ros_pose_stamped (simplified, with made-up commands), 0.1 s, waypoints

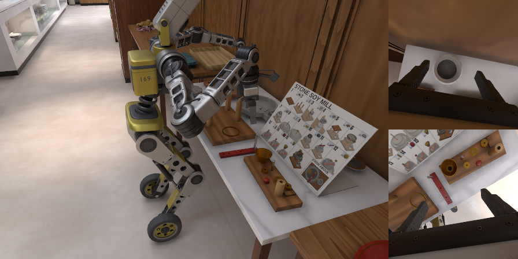R 263 -441 251, 16 -6 -98, -34 -94 0, 110. L 688 315 112, 50 -1 -87, -2 -100 0, 95. Base. Camera -180 -1158 697, 25 80 -54, 95 -30 1
right_pose: {position: {x: 0.2632, y: -0.4412, z: 0.2506}, orientation: {x: 0.981, y: -0.173, z: 0.087, w: 0.015}}
right_gripper: {position: 0.1100}
left_pose: {position: {x: 0.6876, y: 0.3147, z: 0.1118}, orientation: {x: 0.967, y: -0.008, z: 0.256, w: 0.004}}
left_gripper: {position: 0.0948}
base: {forward: 0.0000, left: 0.0000, turn_left: 0.000}

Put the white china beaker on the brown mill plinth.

right_pose: {position: {x: 0.2629, y: -0.4412, z: 0.2508}, orientation: {x: 0.982, y: -0.167, z: 0.082, w: 0.013}}
left_pose: {position: {x: 0.6997, y: 0.3246, z: 0.1068}, orientation: {x: 0.966, y: 0.002, z: 0.260, w: -0.001}}
base: {forward: -0.0003, left: 0.0000, turn_left: 0.000}
